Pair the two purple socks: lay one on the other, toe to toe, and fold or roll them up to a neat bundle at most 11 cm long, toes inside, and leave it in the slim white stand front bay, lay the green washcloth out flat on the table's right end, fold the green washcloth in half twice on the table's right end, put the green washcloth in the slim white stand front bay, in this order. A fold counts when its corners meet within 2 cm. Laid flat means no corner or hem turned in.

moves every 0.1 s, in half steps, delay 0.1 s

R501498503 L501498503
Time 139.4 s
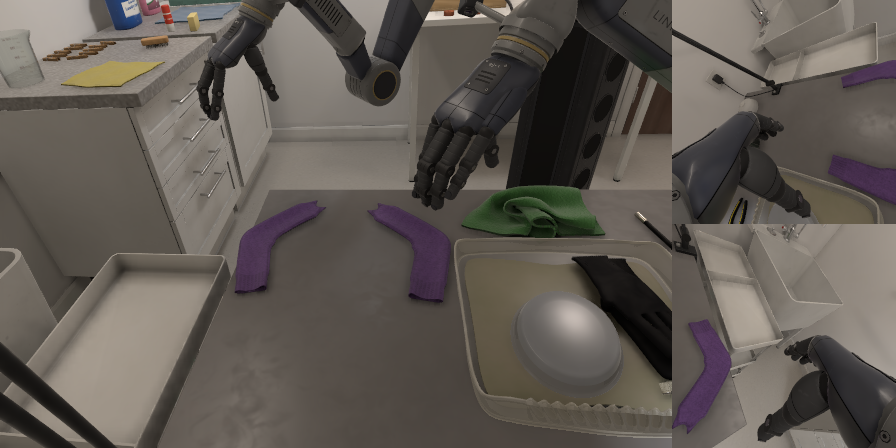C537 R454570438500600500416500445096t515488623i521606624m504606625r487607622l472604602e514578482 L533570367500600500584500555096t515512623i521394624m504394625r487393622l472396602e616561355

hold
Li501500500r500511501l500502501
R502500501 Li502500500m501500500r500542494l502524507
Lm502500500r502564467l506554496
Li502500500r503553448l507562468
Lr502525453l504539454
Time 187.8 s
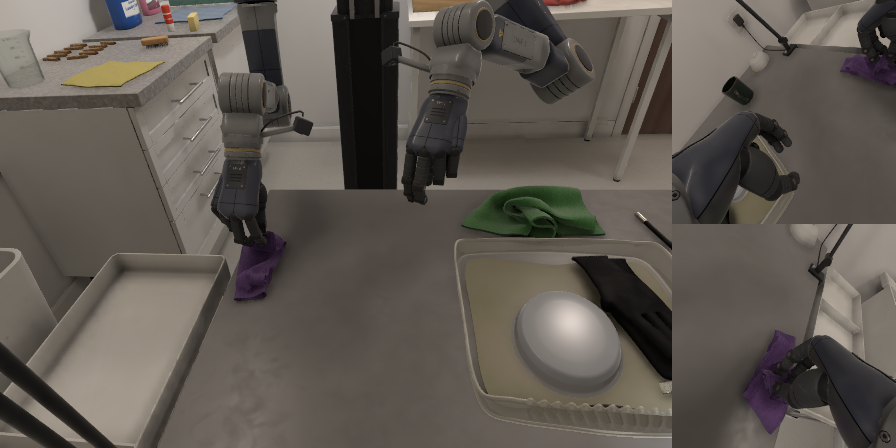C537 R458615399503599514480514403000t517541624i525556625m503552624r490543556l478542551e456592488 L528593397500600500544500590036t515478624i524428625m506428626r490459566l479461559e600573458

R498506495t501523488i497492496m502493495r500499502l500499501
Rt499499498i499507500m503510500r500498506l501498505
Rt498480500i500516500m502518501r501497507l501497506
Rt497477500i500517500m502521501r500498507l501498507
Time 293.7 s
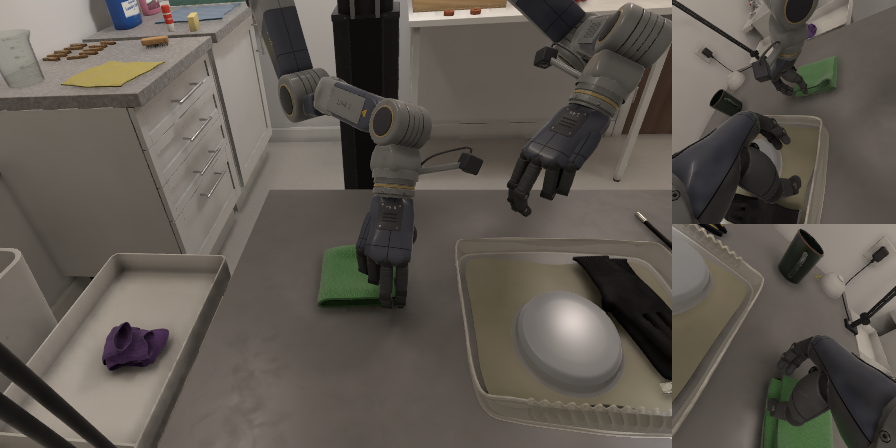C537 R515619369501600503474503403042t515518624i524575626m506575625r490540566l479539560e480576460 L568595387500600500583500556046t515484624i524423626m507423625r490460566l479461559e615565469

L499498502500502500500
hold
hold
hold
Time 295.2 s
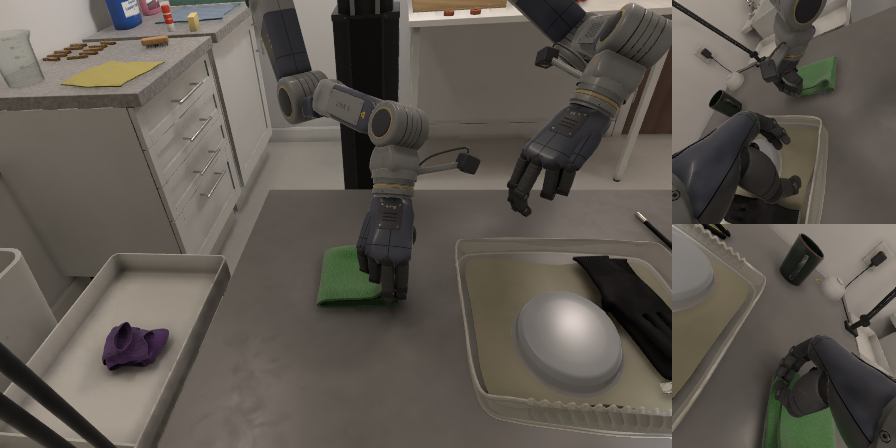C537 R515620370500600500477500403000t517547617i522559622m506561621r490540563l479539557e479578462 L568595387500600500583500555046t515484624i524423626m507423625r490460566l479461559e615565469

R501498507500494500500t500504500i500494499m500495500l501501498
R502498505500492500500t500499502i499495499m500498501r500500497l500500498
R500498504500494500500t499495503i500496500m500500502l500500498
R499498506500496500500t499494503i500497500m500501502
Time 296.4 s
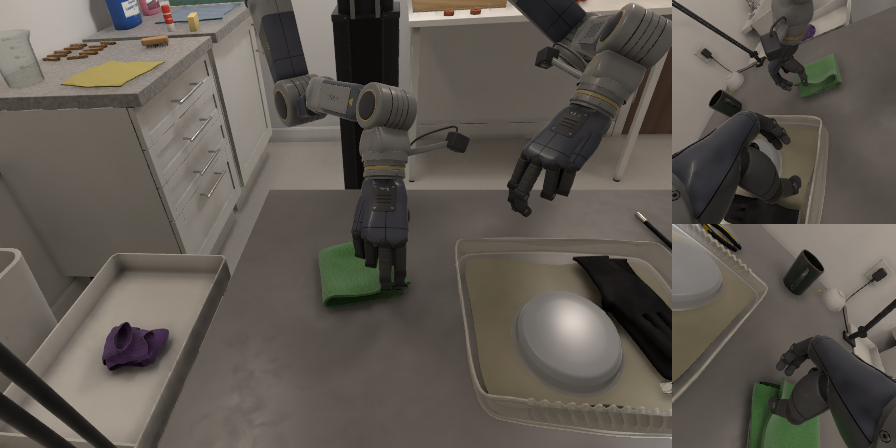C537 R513612373500600499487499401045t515517625i524577626m507577625r490539564l478539558e476580464 L568595387500600500583500555046t515484624i524423626m507423625r490460566l479461559e615565469

R454470541501490498500
R469480529500492500500r500501501
R485492515i500501500
hold
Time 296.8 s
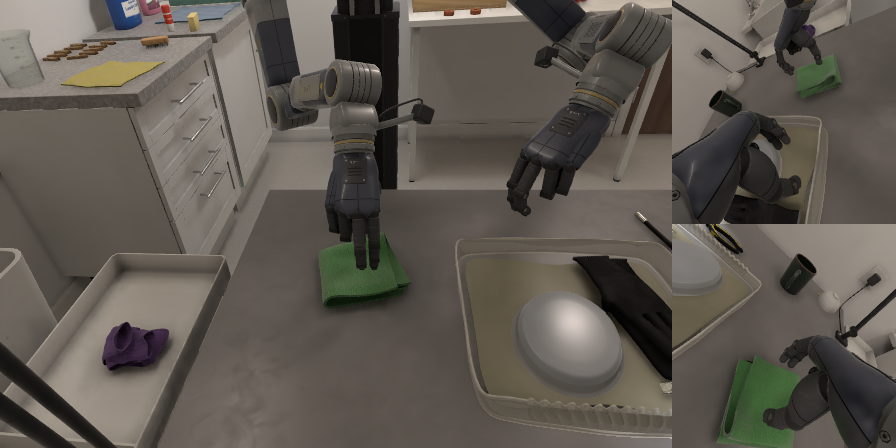C537 R504606380501600499494499400069t515505624i524588626m506589625r490540566l479539560e471585471 L568595387500600500583500555046t515484624i524423626m507423625r490460566l479461559e615565469

hold
hold
R503498499500502500500t500505500i500497500m500496500
R509500496t500512500i500489500m500488500
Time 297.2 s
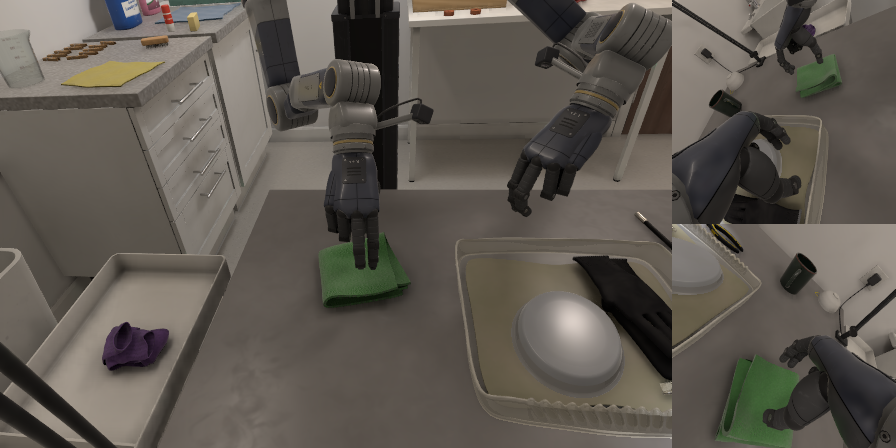C537 R504607380500600500494500400069t515505624i524589626m506589625r490540566l479539560e470585471 L568595387500600500583500555046t515484624i524423626m507423625r490460566l479461559e615565469

R518502491497504501500t500507500i500494500m500492500
R525504486496506500500t500509500i499496500r500500499l500500499
R529504483496508500500t500501500i500497500m500497500r499500500l499500500
R529504483493508501500t500506499i500495499m500496499l500500499
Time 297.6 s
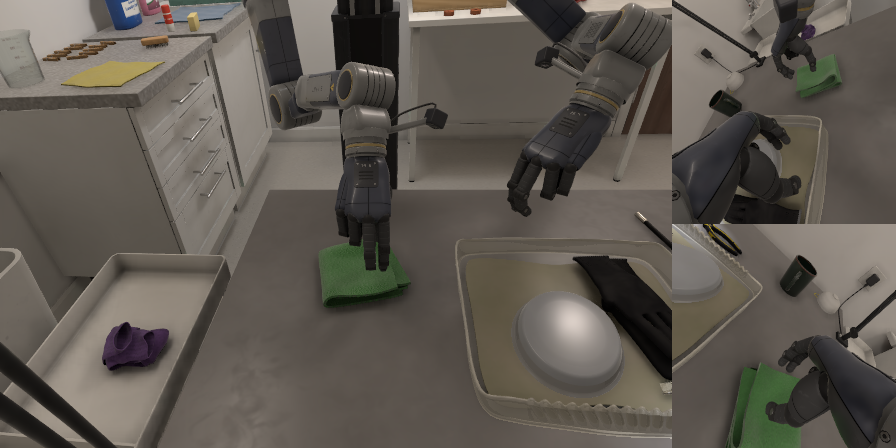C537 R509608377500600498490498400051t515515624i524581626m506580625r490540565l479539559e472584469 L568595387500600500583500555046t515484624i524423626m507423625r490460566l479461559e615565469

R529504483493506501500t501520496i499488498m500488497r500501498l500500498
R528506485496506500500t500504500i500497500m500498500r500500501l501500500
R522512489496506500500t500496501i500502501m500502501
R514520494
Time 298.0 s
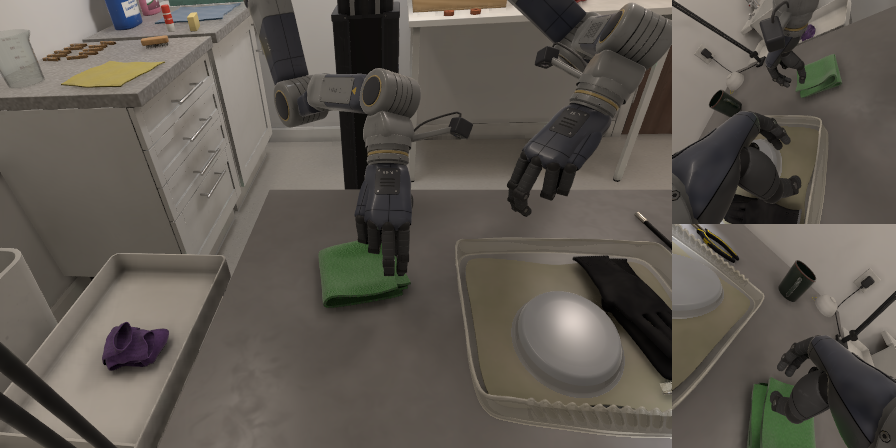C537 R516609373499600494485494401032t516526623i523573625m506573624r490540565l479539558e476581466 L568595387500600500583500555046t515484624i524423626m507423625r490460566l479461559e615565469

R505528498l500500501
R500532500
R499530502
R498524504t500499500
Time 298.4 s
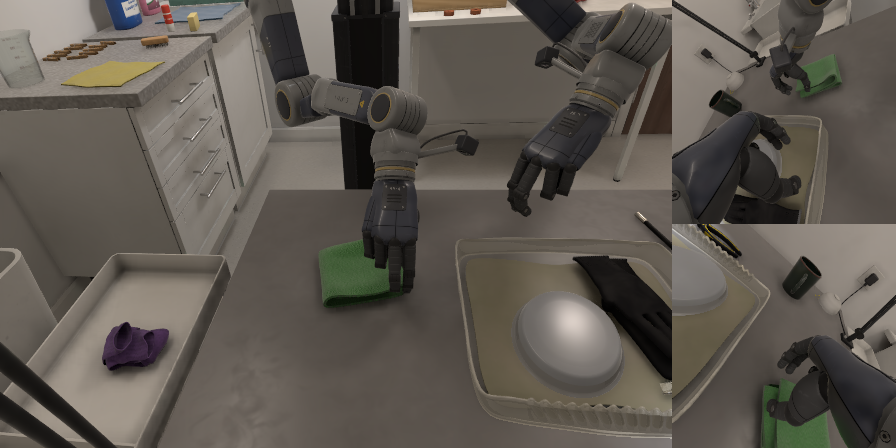C537 R517616372499600493484493401045t515517625i524577626m506577625r490540566l479539560e477581466 L568595387500600500583500555046t515484624i524423626m507423625r490460566l479461559e615565469

R498518504500502500500
R499510502t500502500i500499500
R498502504498502499500t500502500i500498500m500499500
R497500505t500504500i500496500m500496500
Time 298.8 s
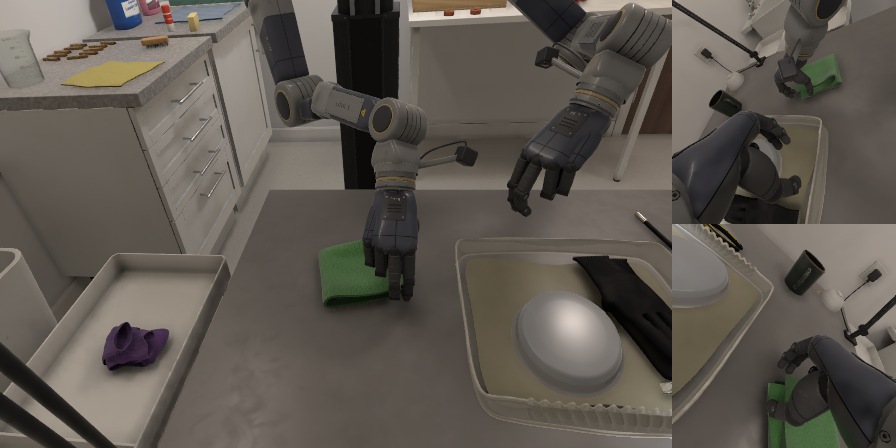C537 R517619373499600493483493402045t515517625i524577626m506577625r490540566l479539560e476581467 L568595387500600500583500555046t515484624i524423626m507423625r490460566l479461559e615565469

R499500506t500509499i500495499m500496499r500500499l500500499
R501498507498496499500t501521496i499489498m500490498r500500497l500500498
R501498507497492501500t503533489i498483496m499485495l501500497
R501498507497490501500t503532488i498483496m499483495r500500497
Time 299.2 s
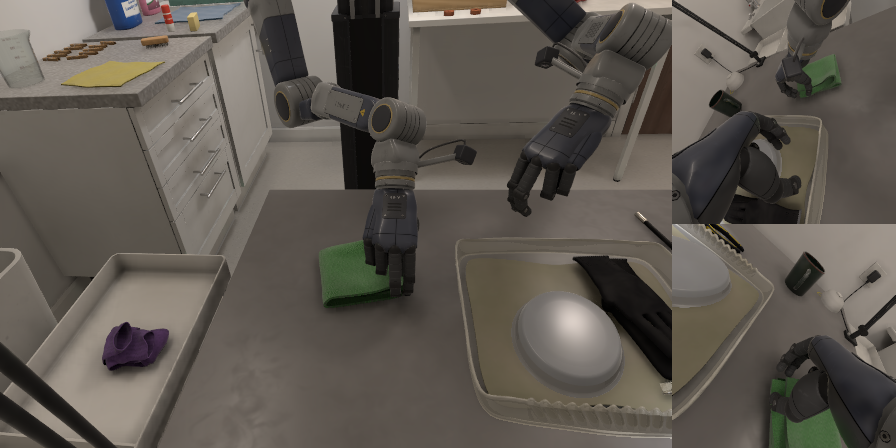C537 R517619374499600492485492401023t516531623i523568624m506570624r490540565l478539558e476582468 L568595387500600500583500555046t515484624i524423626m507423625r490460566l479461559e615565469

R501498507498488499500t502520491i499487496m499487496r500500497l501501497
R501498507498486499500t500504500i500495499m500495500r500500497
R501500507497486501500t498476509i502507503m501509505r500500502l500500502
R502498505497486501500m501511505r500500502l500500502
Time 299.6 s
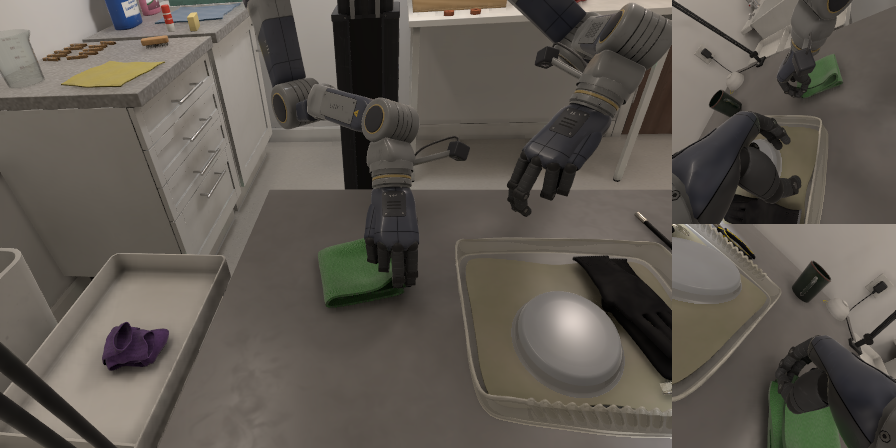C537 R518619375500600490495490401000t517550616i522559623m505556621r490540561l479540555e474584470 L568595387500600500583500555046t515484624i524423626m507423625r490460566l479461559e615565469

R502498505498490499500i501507502
Rm500503501r500500502l500500502
R499498502500498500500
R497498501
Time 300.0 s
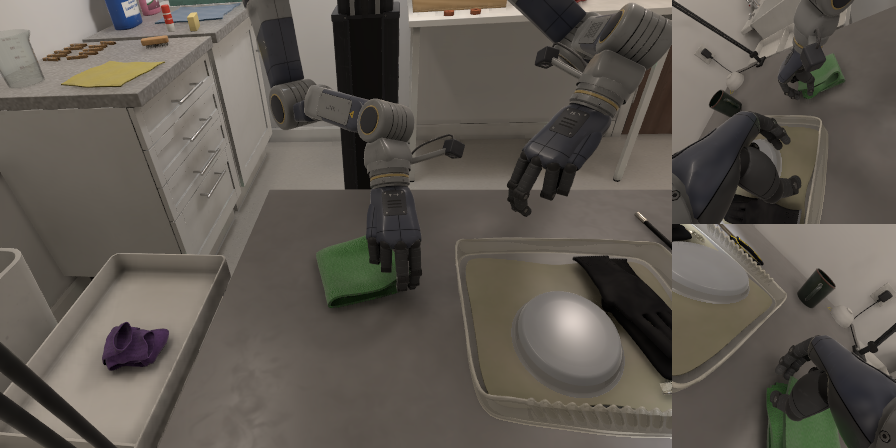C537 R518619375501599489501489401023t515528624i524566625m506566625r490540565l479540558e473585471 L568595387500600500583500555046t515484624i524423626m507423625r490460566l479461559e615565469

hold
hold
R501494503
R504490502 L496498503
R505478498 L487500502500504500500
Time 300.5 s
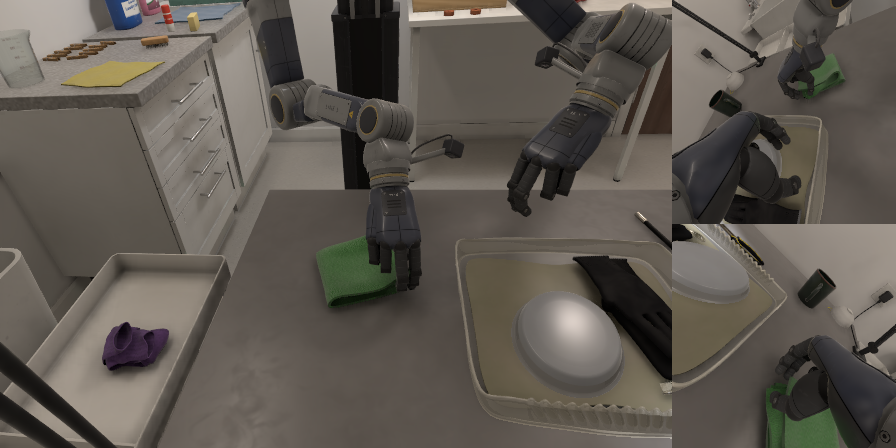C537 R518619375500599490501490401024t515528624i524566625m506566625r490540566l478539559e473585471 L568595387500600500583500555046t515484624i524423626m507423625r490460566l479461559e615565469

R505468498500498500500t500495500i500505500m500505500 L476502503500510500500
R498464499502492501500t500488500i500511500m500512500 L464504504500514500500
R488464501504484500500m500511500 L458506503500516500500
R478470502507476499500i500507500 L461506502500514500500
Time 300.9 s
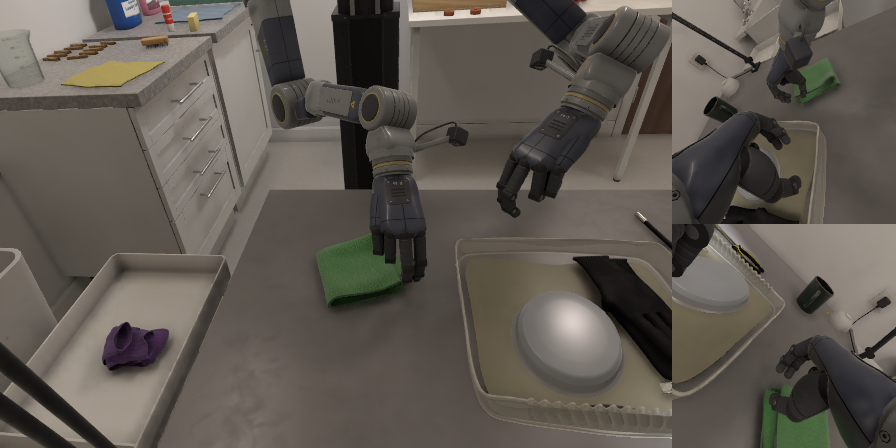C537 R519613375500600490504490401033t515523624i524571625m506571625r490540566l478539559e474583469 L564596387499600500587500550046t515484624i524423626m507423625r490460566l479461559e614565466

R476478503509470500500 L467504503498512499500
R476480503510468503500 L469504504498512499500
R477480501508468502500 L473504504500510500500
R481486501506476501500 L480504503500508500500
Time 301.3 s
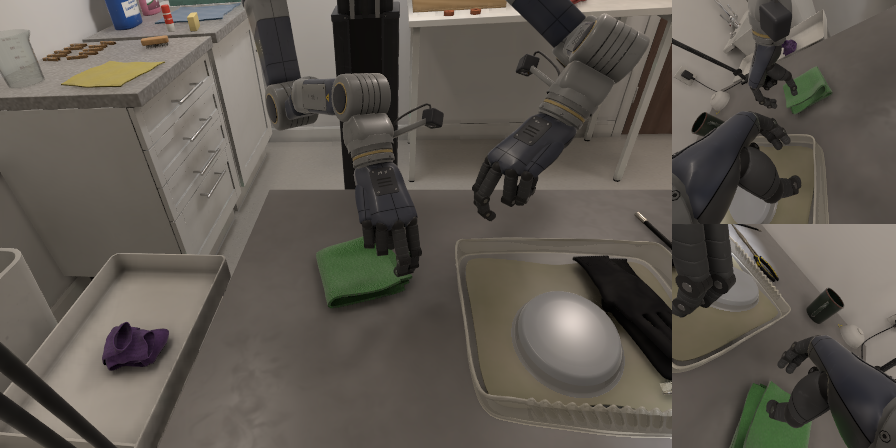C537 R515608375501600497525496403047t515516624i524577625m506578625r490540566l478539559e471583466 L556597387500600500591500541046t515484624i524423626m507423625r490460566l479461559e612565463

R487490502504486502500 L487502502
R494496503502494501500 L492500503500502500500
R496498503500498500500
hold
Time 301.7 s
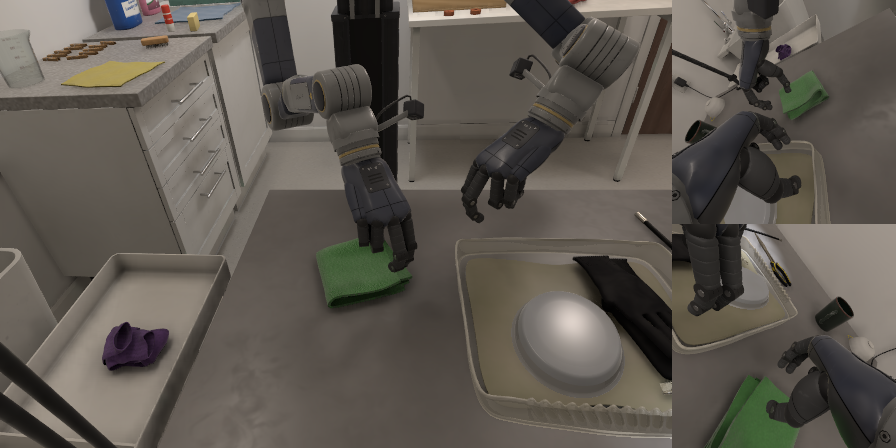C537 R512606375500600500537500407047t515516624i524578625m506578625r490540566l478539559e469582464 L553598388500600500593500537046t515484624i524423626m507423625r490460566l479461559e611566461

hold
R492500507500496500500t500505500i500496500m500496500 L490500497498506504500t500497500i500503500m500503500
R486502513500488500500t500513500i500488500m500488500 L478502491497512505500t501491499i500504499m500504499
R476504521500480500500 L459504483495520509500t500497500i500503500m500503500e484494469
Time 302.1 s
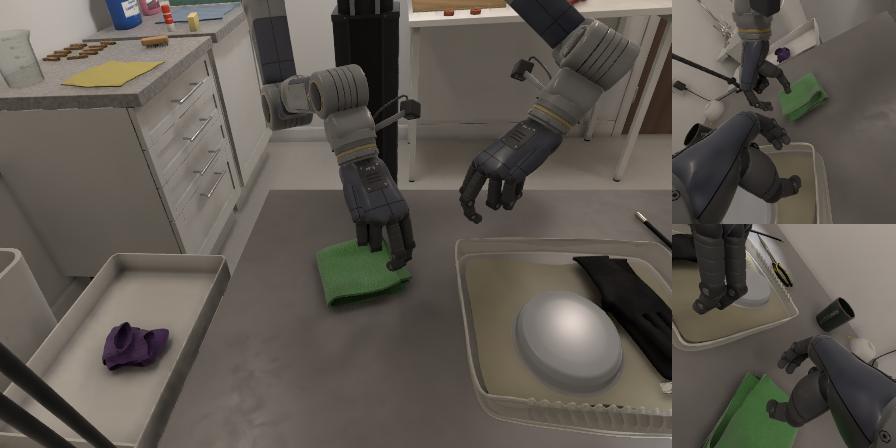C537 R511606376500600500540500408043t515518624i524576625m506576625r490540566l478539559e469582465 L552598387498600499594502534043t515482624i524424626m507424625r490460566l479461559e611566461

R466504527500472500500t500511500i500488500m500488500 L443506475494528512500t500491499i500505499m500504499r500500499l500500499e477494458
R460508533501466498500t500504500i500498500m500499500 L436508471492532516500t499503500i500500501m500500501r499500500l500501500e465496450
R459508535501464498500t500507498i499496499m500496499r500501499 L434510470493534517500i500499500e458494447
R459506535500464500500t500501500i500497500m500497500r500500501 L433510469495534518500t500505501r500500501l500500501e452490441
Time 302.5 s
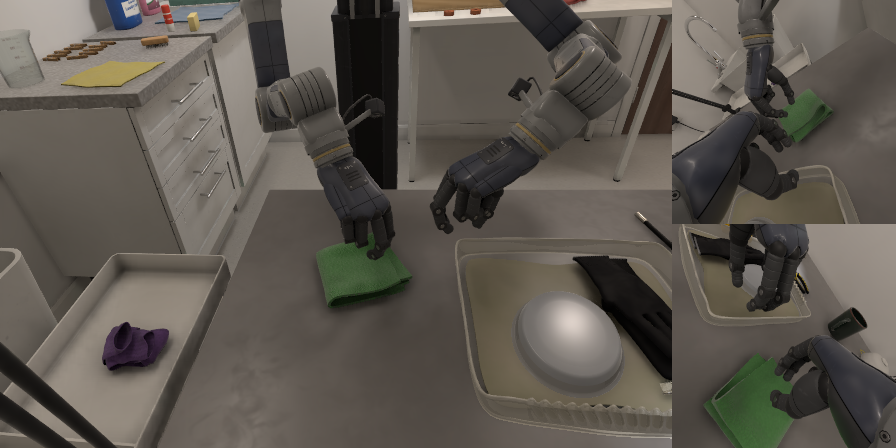C537 R504608382500600500559500419020t515530624i524564625m506565625r490540566l478539559e464585469 L539600381487599497598513512035t515477624i524427625m507427625r490460565l479461559e605565452

R462506534500464500500t500502500i500496500 L433510468495534518500e445486437
R462506534500464500500i501497501m500496501r500500501 L435510469497532519500e436482437
R463506532500466500500t500502500i500499500m500499500 L438512472498532517500e429476438
R468510526500474500500t501516495i499492497m500492496r500501498l500500499 L446518479498528512500
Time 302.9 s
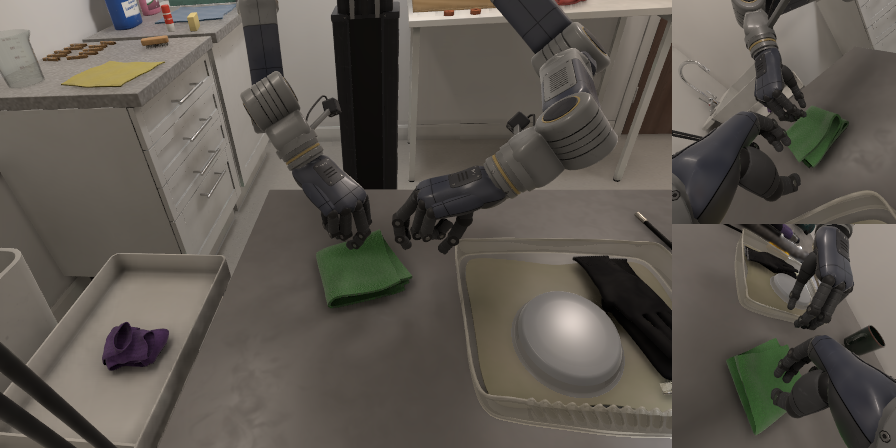C537 R496609389500600499579499439013t515532624i524560626m506561626r490540566l478539559e459587472 L524603373473596500595527487040t515481625i524426625m507426626r490460566l478461560e593561439

R479512518500482500500t500502501i500499500m500499500r500501500l500500501 L459522488500522509500
R490514511t500505498i499496499m500496499r500500499l501500500 L473530500500518504500
R495518504502498501500t501510496i499494498m500495498r500500497l501500498 L483536507499514502500
R499522502t499496501i500502501m500502501r500499501l501500500 L489536508500510500500
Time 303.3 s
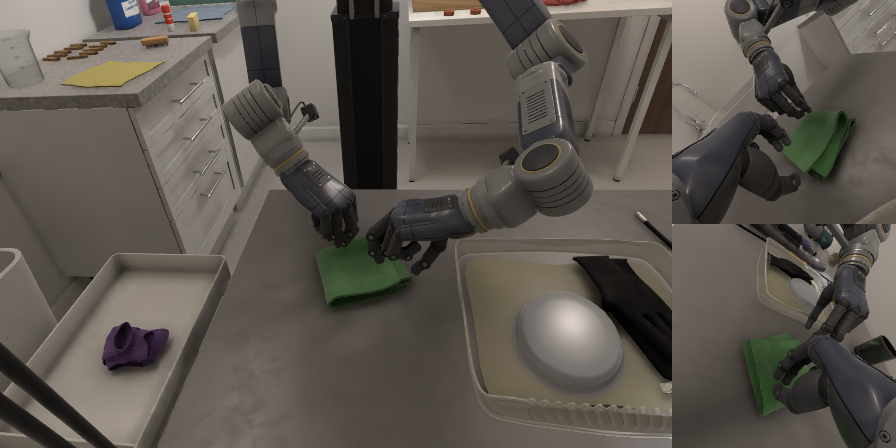C537 R492612392500600499585499448002t516539623i523556624m506557624r490541565l479539559e457588474 L515609371468595505590532471040t515481625i524426625m507426626r490460566l478461560e579557429

R501522503l500500501 L492534507500506500500
R501522503t499491503r500500502 L495530506498504499500
R499522502 L497526505
R499516502 L498518504
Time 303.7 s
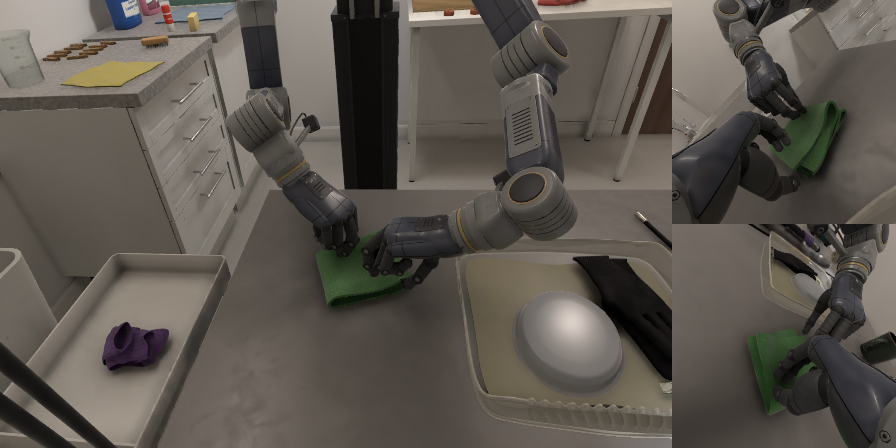C537 R492618393500600500586500448009t515535624i523559626m506559625r490540566l479539560e457589476 L514616372468595506589532467040t515481625i524426625m507426626r490460566l478461560e573557427

R499510502 L498510504
Rm500501500 L498504504
hold
Rt500498501i501501500
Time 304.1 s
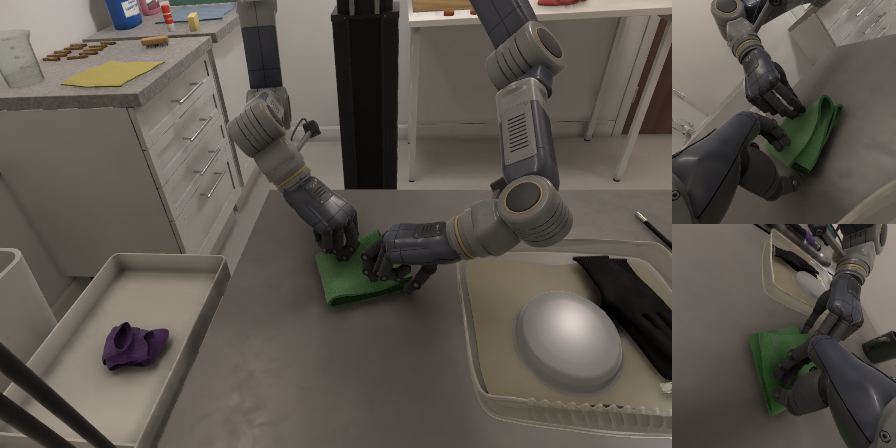C537 R492619393500600500585500448009t515535624i523559626m506559625r490540566l479539560e457589476 L514619372468595506589532467040t515481625i524426625m507426626r490460566l478461560e571557427

hold
Ri501502500
Ri500502500m500502501 L498498504
L495498506
Rt501498500i500502500 L491496509
L488494510
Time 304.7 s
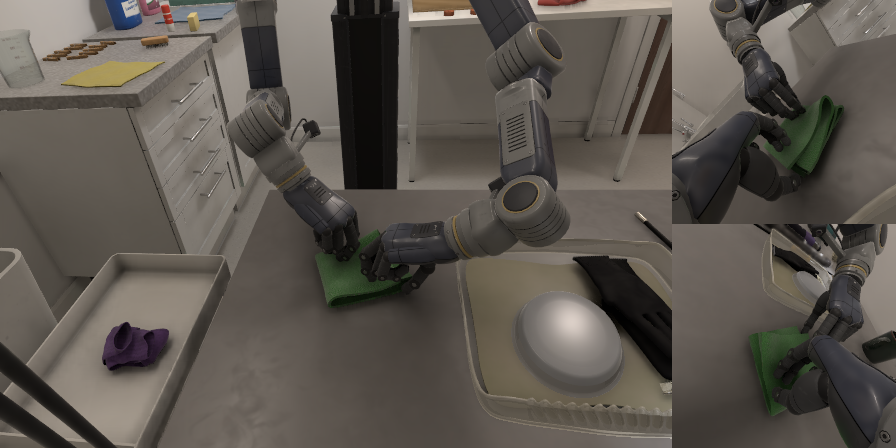C537 R492619392500600500585500448010t515534625i524559625m506559625r490540566l479539560e457589476 L513619373468595506589532467040t515481625i524426625m507426626r490460566l478461560e571558427

L486490510
Ri500502501m500502501 L487486511
L488486510
L488486510
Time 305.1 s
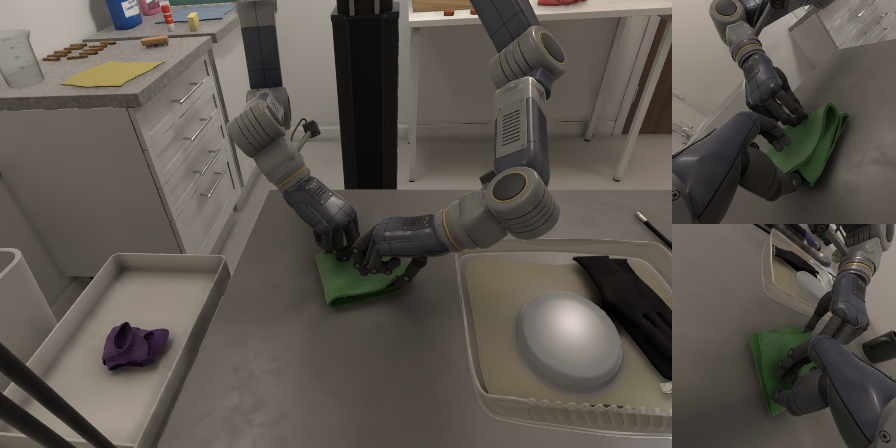C537 R492619392500600500585500448011t515534624i524560625m506559625r490540566l479539560e457589476 L510617375468595506589532467040t515481625i524426625m507426626r490460566l478461560e573559429

L486490510
Rt500499501 L486496510
L486502509
Rm500502501 L488506510
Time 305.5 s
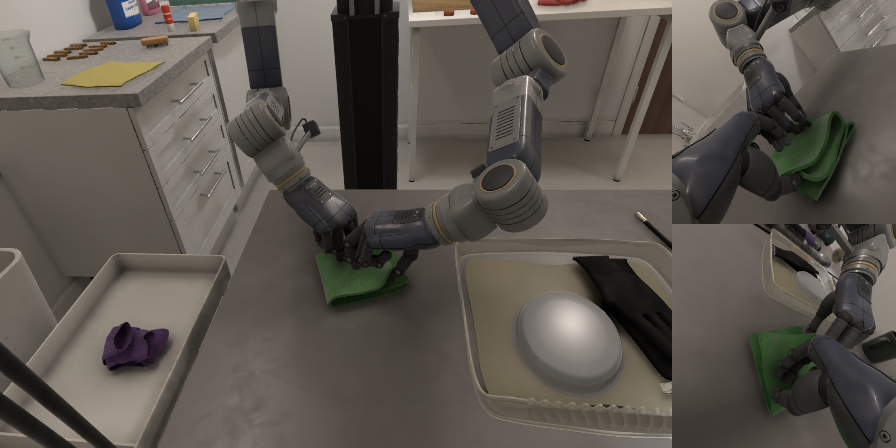C537 R492619393500600500585500448011t515534625i523560625m506559625r490540566l479539560e457589476 L507615376468595506589532467040t515481625i524426625m507426626r490460566l478461560e574560430

Rt499499500 L491506509
L492504507e499496497
Ri501501501m500503501 L495502506
Li501497501
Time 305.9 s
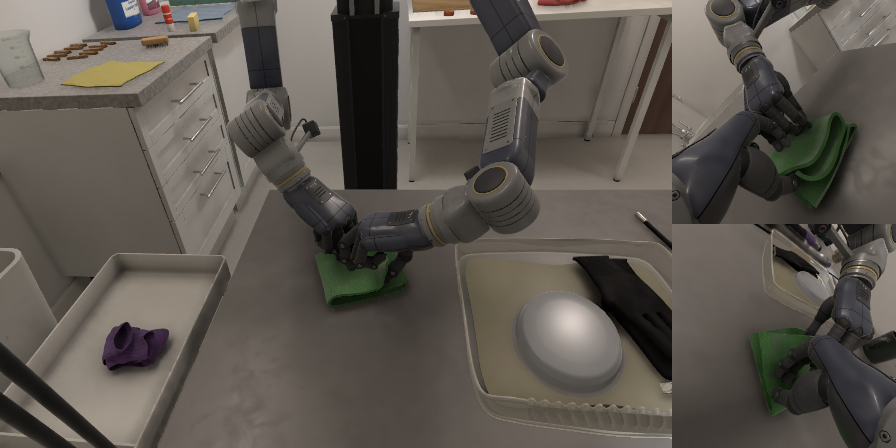C537 R492619393500600500586500448010t515534625i523560625m506559625r490540566l479539560e457589476 L505616377468595506589532467038t515481625i523428625m507426626r490460566l478461560e573561430

Li502497501
hold
Li502497500
hold
Rm500504501 L498498504
L497494501i501496500
Ri500502500 L496490500i501496500
L496488500
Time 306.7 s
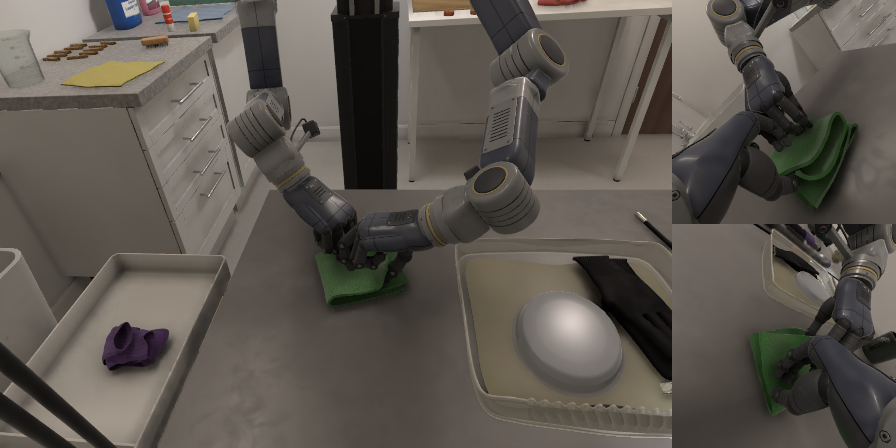C537 R492619393500600500586499448010t515534625i524559626m506560625r490540566l479539560e457589477 L505616377468595506589532467039t515481625i524427625m507426626r490460566l478461560e573560429

L496488503
L496490503500500500500
L497494501
Rm500502501 L499494502i500499500
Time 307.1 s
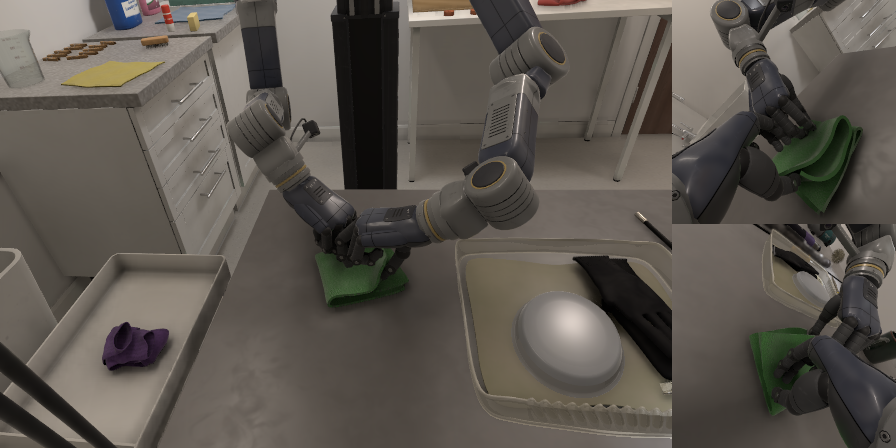C537 R492619393500600500586499448011t515534625i524560625m506560625r490540566l479539560e457589476 L504614376468595506589532467040t515481625i524424625m507426626r490460566l478461560e573560429

Li500501500
Li500501500
Rt499499500
Li500501500
